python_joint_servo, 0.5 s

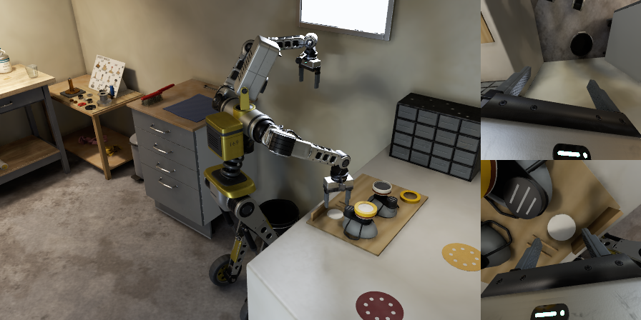R joints 50 129 -76 126 -80 62 107, 176 -498 69, 1 0 -100, -94 35 0, 78. L joints 143 7 -122 64 -34 97 -134, 444 47 372, 0 0 -100, 0 100 0, 110. Torso joints 402. Base. Camera -898 -1607 1160, 43 75 -50, 86 -51 -4
right.servo_j([0.878, 2.253, -1.320, 2.192, -1.389, 1.077, 1.875])
right.gripper.move(0.078)
left.servo_j([2.496, 0.121, -2.128, 1.124, -0.602, 1.701, -2.346])
left.gripper.move(0.110)
torso.move(0.402)
base.move(0.000, 0.000, 0.000)

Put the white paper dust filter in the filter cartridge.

right.servo_j([0.862, 2.217, -1.377, 2.188, -1.441, 1.015, 1.851])
left.servo_j([2.497, 0.121, -2.128, 1.125, -0.602, 1.700, -2.346])
